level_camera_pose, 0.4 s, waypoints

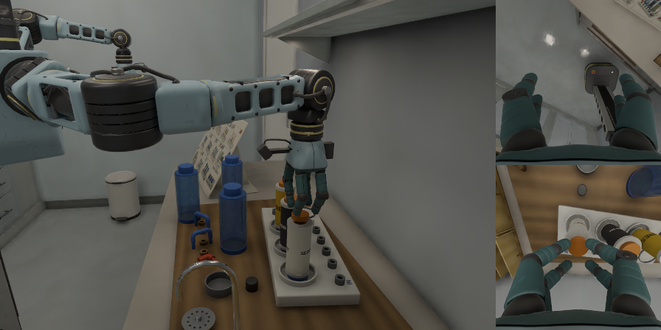R 107 269 564, 1 100 1, -19 0 98, 19, tips 19 -18 131, 19 17 131, -19 18 130, -19 -18 130. L -467 145 1261, 0 100 0, 67 0 -74, 112, tips 19 66 131, 19 -66 131, -19 -66 131, -19 66 131. Base. Camera 470, 0 32 95, 100 0 0
R527567391501600501481500598019t500500500i500500500m500500500r500500500 L383536565500600500567500426112t500500500i500500500m500500500r500500500 B500500500

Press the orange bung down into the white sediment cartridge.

R529567392501600500481500598008t500507501i500494501m500494501r500507501
